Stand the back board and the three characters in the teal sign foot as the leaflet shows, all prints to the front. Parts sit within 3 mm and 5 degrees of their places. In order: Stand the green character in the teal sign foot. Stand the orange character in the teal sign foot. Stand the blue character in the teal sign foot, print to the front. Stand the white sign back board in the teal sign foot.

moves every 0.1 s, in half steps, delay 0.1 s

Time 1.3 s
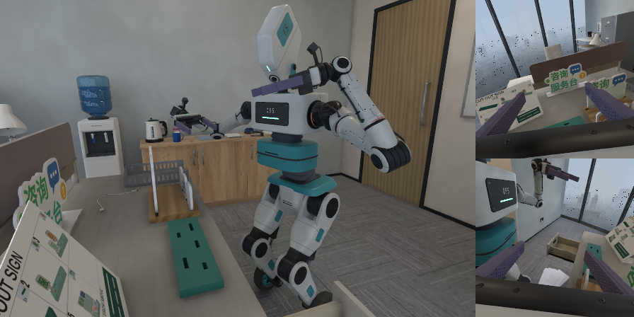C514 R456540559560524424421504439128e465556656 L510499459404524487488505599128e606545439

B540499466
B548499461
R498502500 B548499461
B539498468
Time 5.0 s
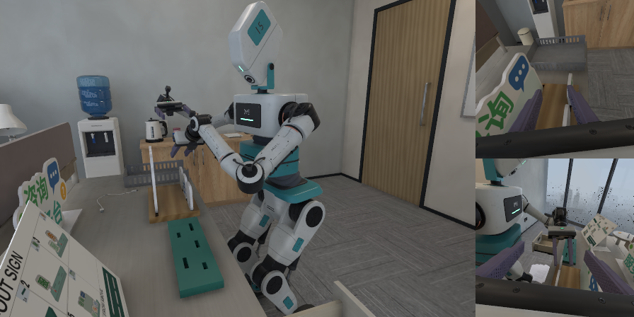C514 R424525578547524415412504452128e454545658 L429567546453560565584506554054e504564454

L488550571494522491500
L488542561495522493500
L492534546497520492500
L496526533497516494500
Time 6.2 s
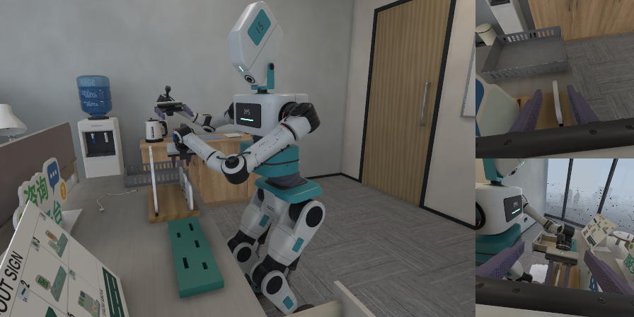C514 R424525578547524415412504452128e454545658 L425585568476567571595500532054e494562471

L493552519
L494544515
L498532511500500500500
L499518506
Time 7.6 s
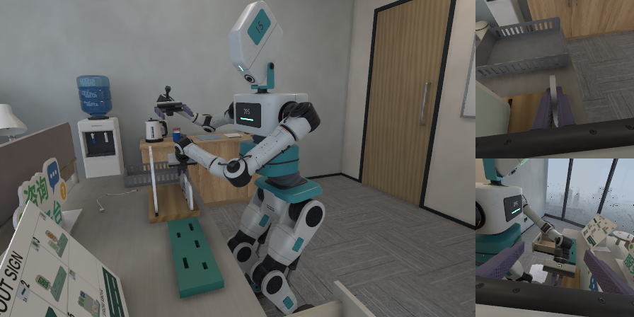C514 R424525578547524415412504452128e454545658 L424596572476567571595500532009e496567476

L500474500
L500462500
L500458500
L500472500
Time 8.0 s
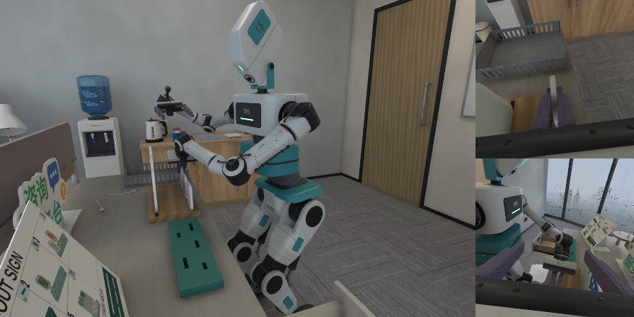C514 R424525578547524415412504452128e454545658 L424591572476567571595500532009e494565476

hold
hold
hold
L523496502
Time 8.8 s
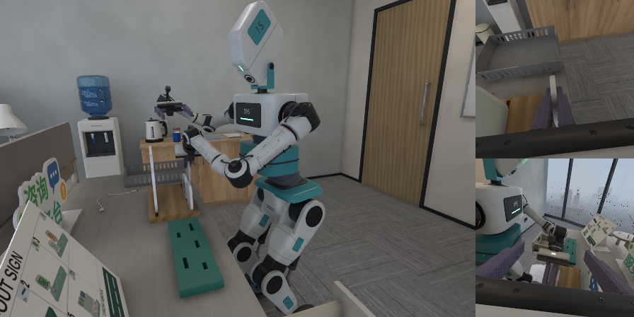C514 R424525578547524415412504452128e454545658 L434586570475567570595501532009e496566471

L563490420
L551492406e556510425
L542492400
L535494399
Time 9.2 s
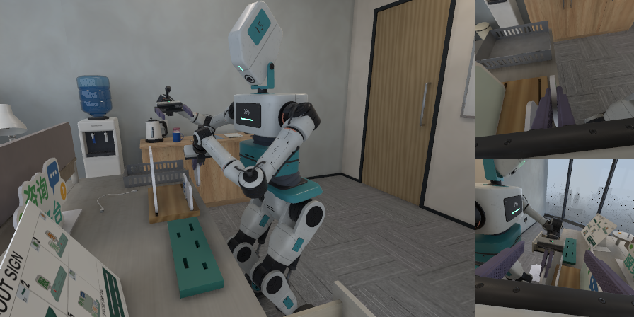C514 R424525578547524415412504452128e454545658 L447584552475566571595501532009e508569455

L531496395
L524496394
L523494395
L520496393
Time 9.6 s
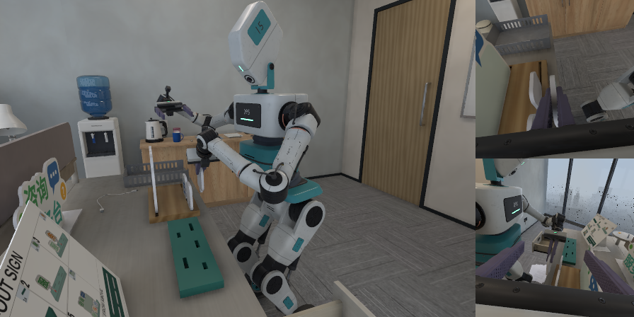C514 R424525578547524415412504452128e454545658 L454583529476566571595500532009e522567440

L518496391
L514496392
L514498392
L514498392
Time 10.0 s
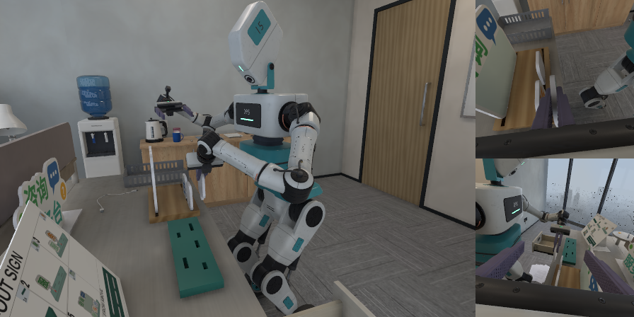C514 R424525578547524415412504452128e454545658 L458582505476566571595500532009e537563430

L514496392
L514496394
L514498394
L514500392
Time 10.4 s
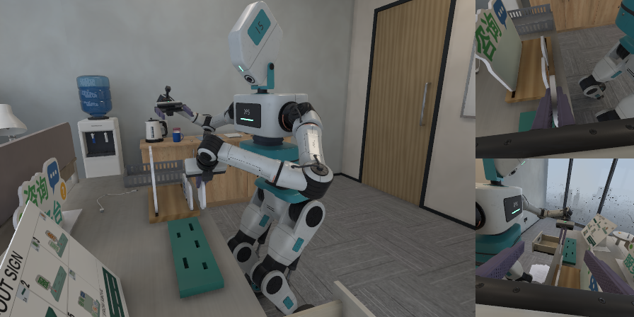C514 R424525578547524415412504452128e454545658 L461581482476566571595500532009e548558424

L512500392
L512498394
L514500394
L514502394
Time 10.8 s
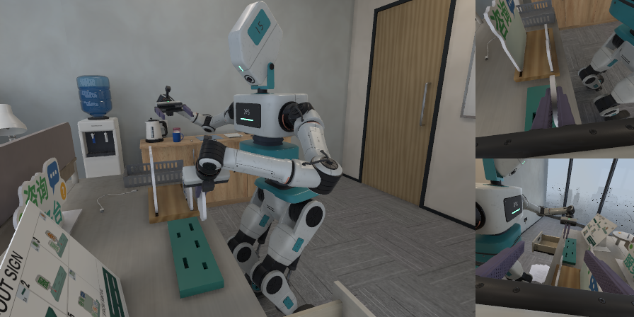C514 R424525578547524415412504452128e454545658 L464581458476566571595500532009e552553422

L514502394
L513504398
L512506403
L509508411
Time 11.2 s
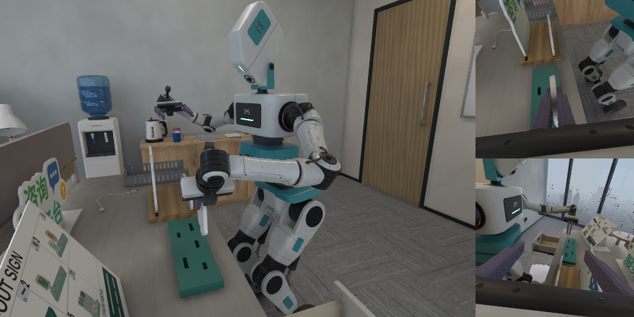C514 R424525578547524415412504452128e454545658 L467581435476566571595500532009e550550421

L509510421
L509514434
L506516442
L503522459
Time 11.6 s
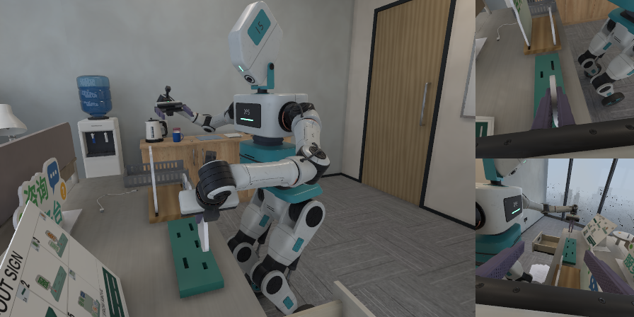C514 R424525578547524415412504452128e454545658 L470583418476566571595500532009e543546420

L502526475
L500524488
L499520496
hold
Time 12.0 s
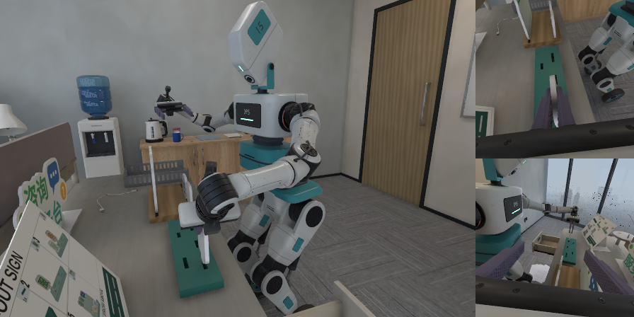C514 R424525578547524415412504452128e454545658 L470588413476566571595500532009e537544421

hold
hold
L500506502
L502512502
L502512502
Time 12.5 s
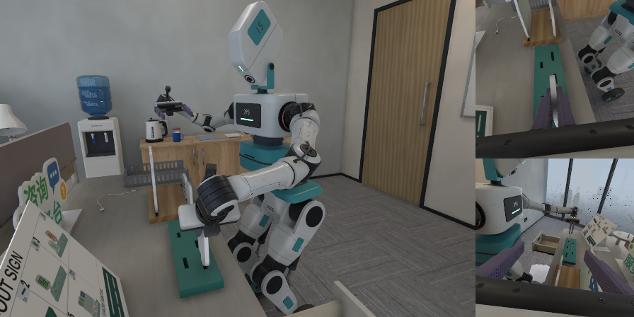C514 R424525578547524415412504452128e454545658 L470590413476567571595500532009e537545421

L500510500
L500510500
L500510500
L500506500
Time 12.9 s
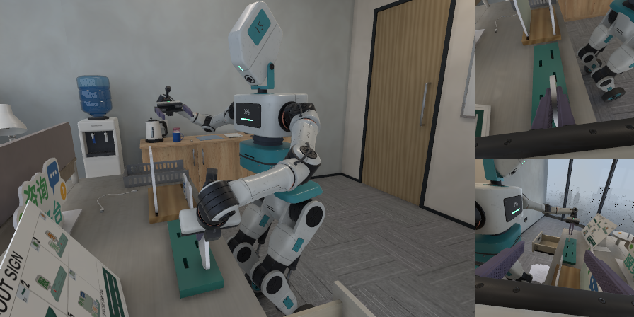C514 R424525578547524415412504452128e454545658 L471592413476567571595500532009e537545421

hold
hold
L500508500
L500516500
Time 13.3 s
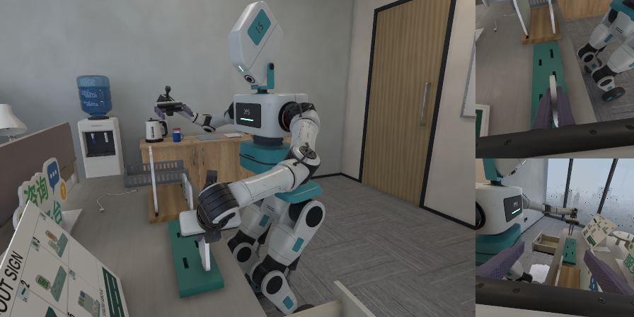C514 R424525578547524415412504452128e454545658 L471593413476567571595500532009e537546422

L500516500
L500512500
L500508500
hold
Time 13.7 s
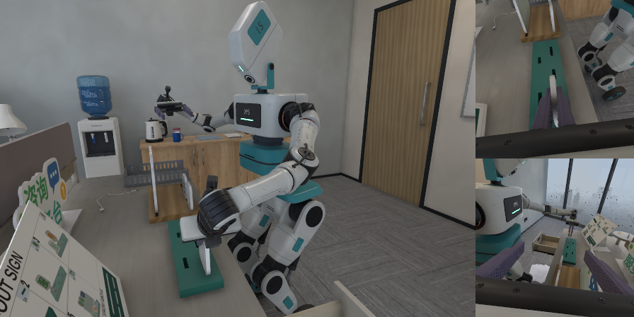C514 R424525578547524415412504452128e454545658 L471596414476567571595500532009e536547422

hold
L500502500500500500522
hold
hold
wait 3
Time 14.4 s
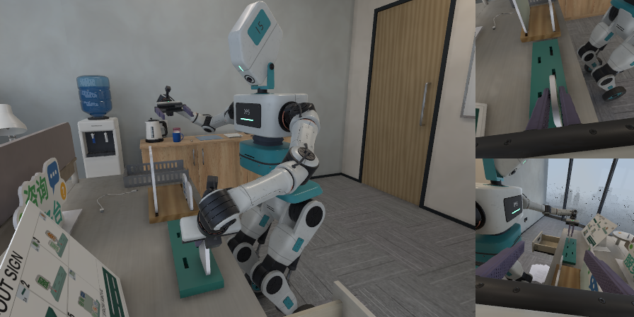C514 R424525578547524415412504452128e454545658 L471596413476567571595500532030e536547422

L498488502500500500523
L499466504
L497446517
L492434534
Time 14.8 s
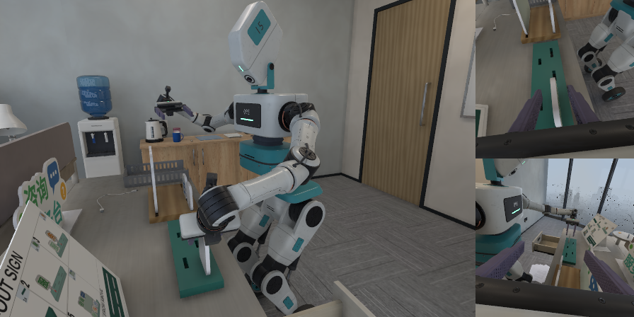C514 R424525578547524415412504452128e454545658 L470593414476567571595500532054e537546422

L485434555
L480442574
L477458591
L474470598
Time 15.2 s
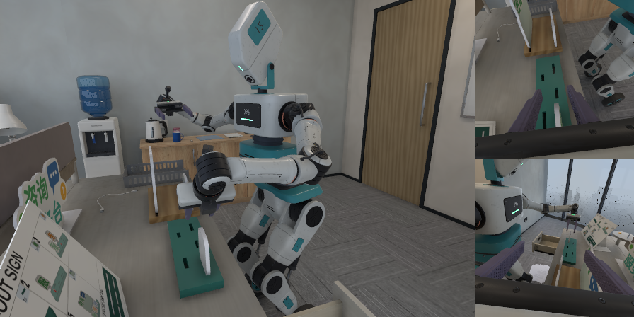C514 R424525578547524415412504452128e454545658 L467580426476567570595500532054e545546420

L474480600
L475488602
L473492604
L471498602
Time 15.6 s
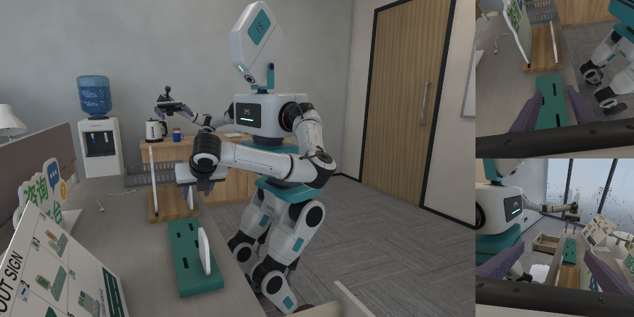C514 R424525578547524415412504452128e454545658 L462575447476567570595500532054e547549421

L471502602
L473504602
L473504602
L473508602
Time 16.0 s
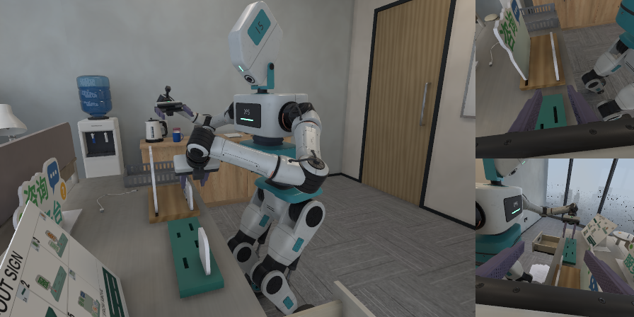C514 R424525578547524415412504452128e454545658 L456574470476567570595500532054e543553423

L472510598
L474512596
L476514587
L478518575
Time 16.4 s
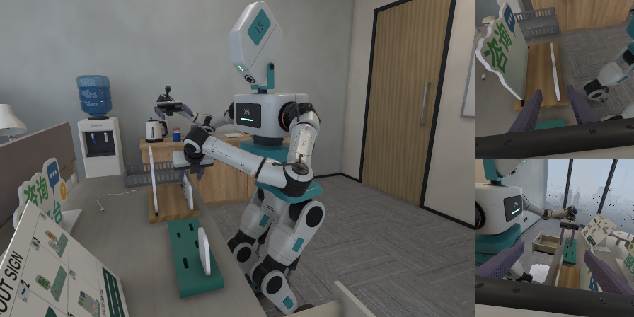C514 R424525578547524415412504452128e454545658 L450577492477567571595500532054e534558428

L482520560e472524527
L487520545502500500500
L491514528
L496508511
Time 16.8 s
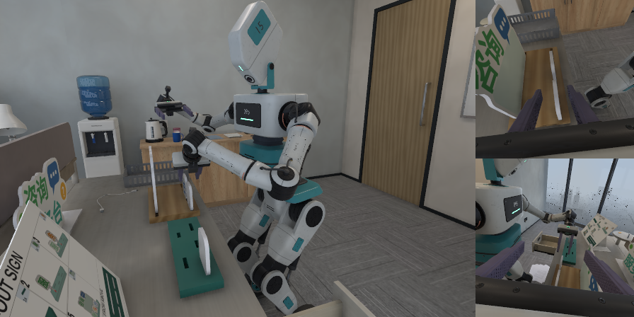C514 R424525578547524415412504452128e454545658 L446581506477566571595500532054e527562433

hold
hold
hold
L499518506
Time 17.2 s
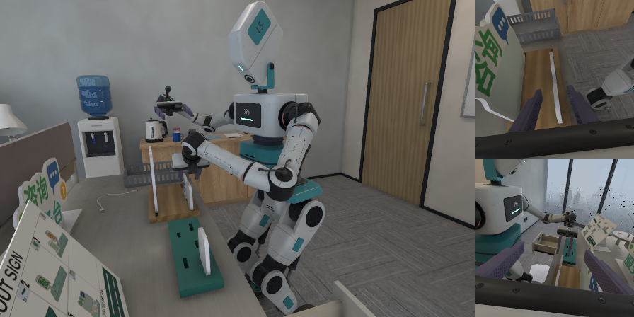C514 R424525578547524415412504452128e454545658 L445582508477566571595500532054e527563434

L496538513500500500477
L493550517
L493552519
L495544517
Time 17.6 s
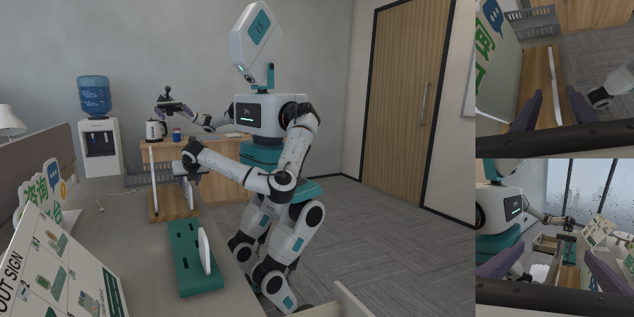C514 R424525578547524415412504452128e454545658 L444590511477566571595499531046e527566436

L496532513
L499518506
hold
hold
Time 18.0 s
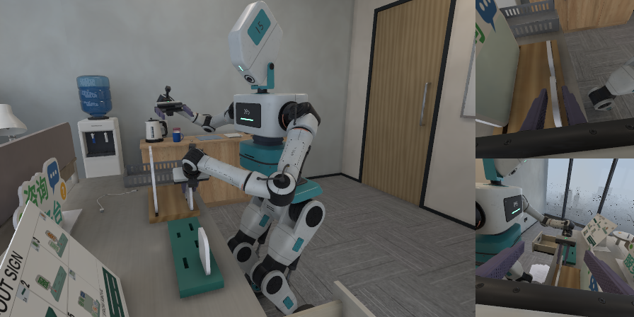C514 R424525578547524415412504452128e454545658 L444596513477566571595499532031e527569438

L500500500500500500469
hold
hold
hold
hold
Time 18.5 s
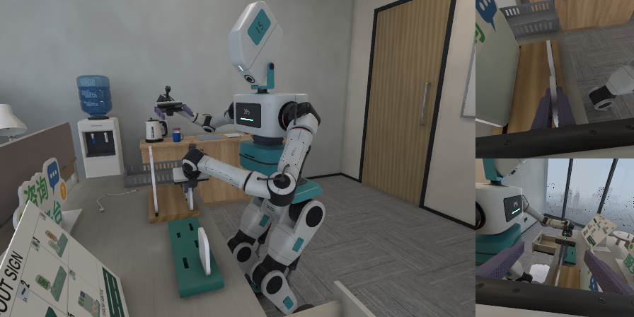C514 R424525578547524415412504452128e454545658 L444596513477566571595500532009e528569438

hold
L500498500
L500486500
L500474500
L500462500
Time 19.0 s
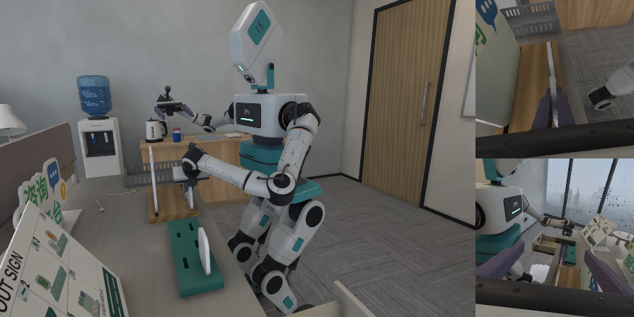C514 R424525578547524415412504452128e454545658 L444594513477566571595499532009e527568438

L500458500
L500474500
L500490500
hold
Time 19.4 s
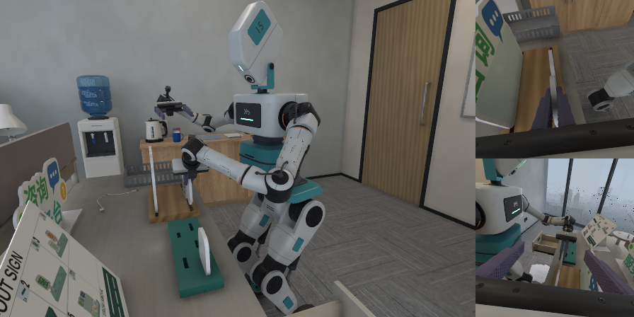C514 R424525578547524415412504452128e454545658 L444588513477566571595500532009e525566437

L500500500
L500500498
L504492485
L508482466
L513480445
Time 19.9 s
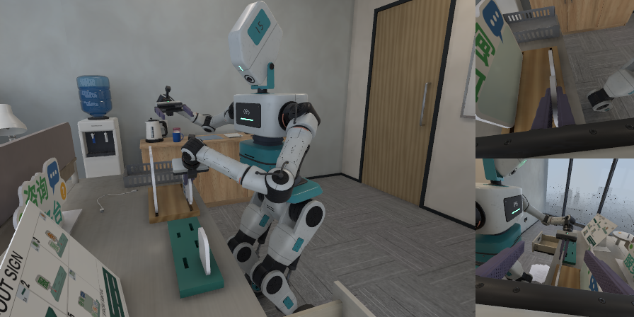C514 R424525578547524415412504452128e454545658 L444587512477566571595499532009e526565436

L518484428
L521486411
L524490403500500500500
L524492401
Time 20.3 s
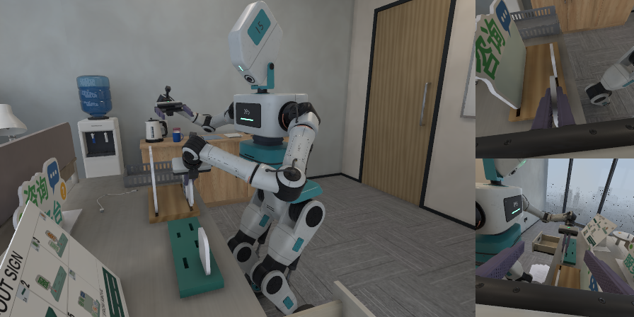C514 R424525578547524415412504452128e454545658 L448583496476566571595500532009e533561430

L524492401
L524494401
L524494401
L524498403
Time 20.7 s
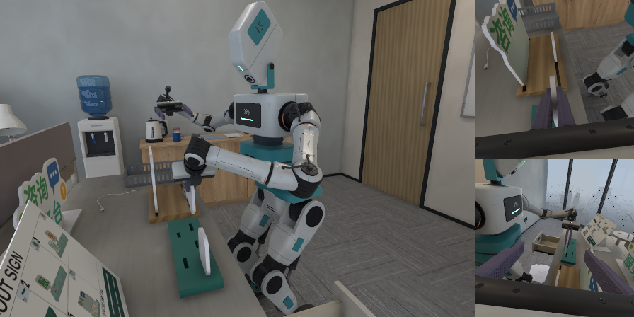C514 R424525578547524415412504452128e454545658 L453581474476566571595500532009e542557425

L523500407
L520504417
L518506426
L515512436
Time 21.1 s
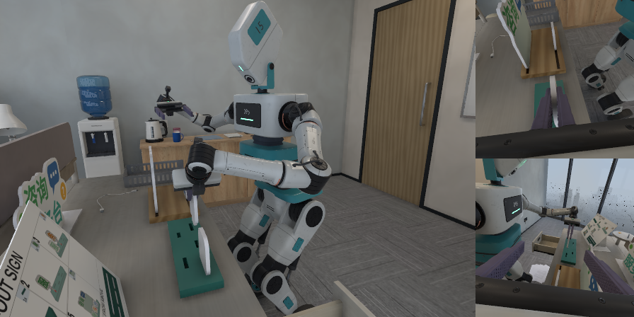C514 R424525578547524415412504452128e454545658 L458581454476566571595500532009e546553423

L511516447
L508524464
L505528479
L503526491
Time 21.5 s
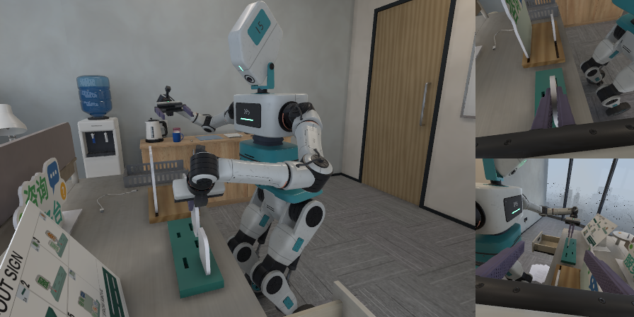C514 R424525578547524415412504452128e454545658 L461585442476566571595500532009e546552422

L500518498
L500510500
hold
hold
